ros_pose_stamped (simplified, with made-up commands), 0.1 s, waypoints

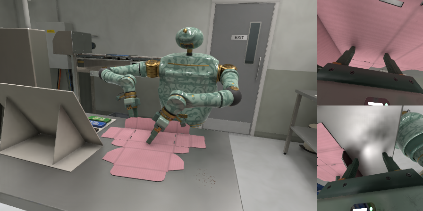R 400 -237 24, 18 26 -95, -98 -7 -20, 70. L 561 -87 18, 5 -51 -86, 100 10 0, 84. Base. Camera 1331 143 400, -93 -24 -28, -27 96 4
right_pose: {position: {x: 0.4000, y: -0.2368, z: 0.0240}, orientation: {x: -0.732, y: 0.662, z: 0.021, w: 0.156}}
right_gripper: {position: 0.0695}
left_pose: {position: {x: 0.5615, y: -0.0868, z: 0.0180}, orientation: {x: 0.647, y: 0.714, z: -0.178, w: 0.197}}
left_gripper: {position: 0.0837}
base: {forward: 0.0000, left: 0.0000, turn_left: 0.000}

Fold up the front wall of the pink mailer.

right_pose: {position: {x: 0.4167, y: -0.2454, z: 0.0192}, orientation: {x: -0.731, y: 0.663, z: 0.029, w: 0.157}}
right_gripper: {position: 0.0700}
left_pose: {position: {x: 0.5604, y: -0.0868, z: 0.0081}, orientation: {x: 0.653, y: 0.713, z: -0.174, w: 0.189}}
left_gripper: {position: 0.0840}
base: {forward: 0.0000, left: 0.0005, turn_left: 0.000}
